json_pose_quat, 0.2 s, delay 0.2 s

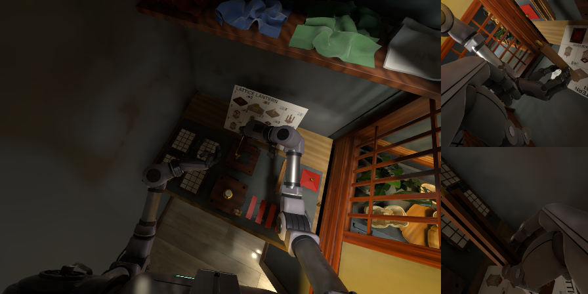R 555 -77 272, 29 12 -95, 26 94 20, 16, tips 15 32 124, 22 63 125, 5 63 125, -12 42 56, -28 40 51. L 430 75 402, 91 -39 11, 34 89 31, 42, tips 15 -18 125, 23 -76 125, 5 -76 125, -11 -40 66, -27 -38 59. Base. Camera 216 7 949, 36 5 -93, 13 -99 0
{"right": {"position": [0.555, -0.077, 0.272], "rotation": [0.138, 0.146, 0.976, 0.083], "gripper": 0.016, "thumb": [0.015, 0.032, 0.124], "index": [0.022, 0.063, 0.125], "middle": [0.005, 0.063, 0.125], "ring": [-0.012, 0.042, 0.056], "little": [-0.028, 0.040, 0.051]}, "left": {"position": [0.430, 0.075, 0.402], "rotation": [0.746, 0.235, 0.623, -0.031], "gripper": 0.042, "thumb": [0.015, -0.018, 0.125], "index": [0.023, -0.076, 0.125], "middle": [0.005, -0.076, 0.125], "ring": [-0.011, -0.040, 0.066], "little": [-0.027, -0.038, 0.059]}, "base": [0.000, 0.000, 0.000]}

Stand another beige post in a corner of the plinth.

{"right": {"position": [0.569, -0.012, 0.345], "rotation": [0.130, 0.176, 0.969, 0.112], "gripper": 0.001, "thumb": [0.019, 0.059, 0.113], "index": [0.021, 0.048, 0.119], "middle": [0.005, 0.048, 0.119], "ring": [-0.012, 0.043, 0.055], "little": [-0.027, 0.039, 0.051]}, "left": {"position": [0.430, 0.075, 0.401], "rotation": [0.745, 0.235, 0.623, -0.032]}}
